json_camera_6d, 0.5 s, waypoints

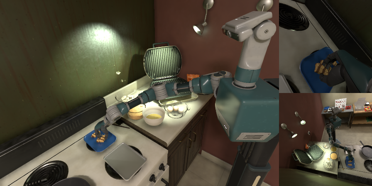R -232 280 951, 7 87 49, -95 -9 30, 21, tips 15 28 125, 24 64 126, 6 64 125, -10 41 62, -21 40 56. Base. Camera 714, -7 -87 -49
{"arm": {"position": [-0.232, 0.280, 0.951], "rotation": [-0.307, 0.485, -0.819, -0.949, -0.090, 0.302], "gripper": 0.021, "thumb": [0.015, 0.028, 0.125], "index": [0.024, 0.064, 0.126], "middle": [0.006, 0.064, 0.125], "ring": [-0.010, 0.041, 0.062], "little": [-0.021, 0.040, 0.056]}, "base": [0.000, 0.000, 0.000]}

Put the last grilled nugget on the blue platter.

{"arm": {"position": [-0.230, 0.280, 0.952], "rotation": [-0.309, 0.483, -0.819, -0.949, -0.095, 0.302], "gripper": 0.006, "thumb": [0.015, 0.034, 0.124], "index": [0.023, 0.062, 0.125], "middle": [0.006, 0.062, 0.125], "ring": [-0.010, 0.041, 0.062], "little": [-0.021, 0.040, 0.056]}, "base": [0.000, 0.000, 0.000]}
